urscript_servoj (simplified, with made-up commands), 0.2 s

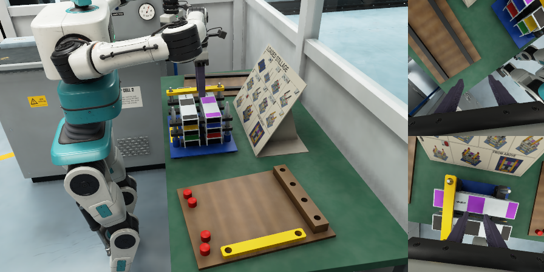R joints 103 25 -97 103 -79 86 80, 423 -65 1011, 1 1 -100, -5 -100 -1, 41. L joints 104 71 -92 118 100 -98 14, 380 320 1037, 0 0 -100, -56 -83 0, 68. Torso joints 398. Base. Camera 232 -1161 1539, 15 83 -55, 98 -20 -4
right: servoj([1.7951, 0.4359, -1.6853, 1.7912, -1.3832, 1.4999, 1.3913])
right: rq_move(173)
left: servoj([1.8228, 1.2323, -1.6096, 2.0623, 1.7403, -1.7103, 0.2435])
left: rq_move(120)
set_torso([0.398])
set_base([0.000, 0.000, 0.0000])

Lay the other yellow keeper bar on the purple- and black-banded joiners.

right: servoj([1.8005, 0.5927, -1.7116, 1.8555, -1.3923, 1.5048, 1.2881])
left: servoj([1.8221, 1.2321, -1.6103, 2.0636, 1.7385, -1.7098, 0.2448])
set_base([0.000, 0.000, -0.0003])
